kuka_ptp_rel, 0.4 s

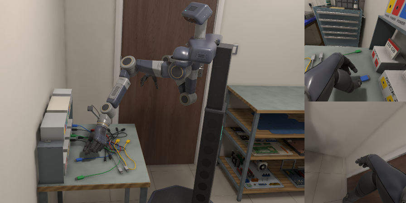R joints 27 5 -3 128 14 -98 -17, 390 -279 134, 0 0 -100, 100 0 0, 96, tips 15 -12 123, 21 106 124, 4 106 125, -13 107 122, -28 104 102. L joints -5 81 128 80 2 10 -26, 425 587 48, 47 44 -77, 69 -73 0, 10, tips 15 -29 125, 15 -65 125, 6 -44 75, -10 -41 66, -22 -39 59. Torso joints 661. Base. Camera -224 1760 834, 26 -90 -36, -95 -30 8

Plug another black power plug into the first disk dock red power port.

R: PTP_REL {A1 -0.09, A2 0.07, A3 -0.08, A4 -0.02, A5 -0.11, A6 -0.03, A7 0.12}
L: PTP_REL {A1 0.71, A2 -0.65, A3 -0.23, A4 -1.45, A5 -0.08, A6 0.38, A7 -0.03}
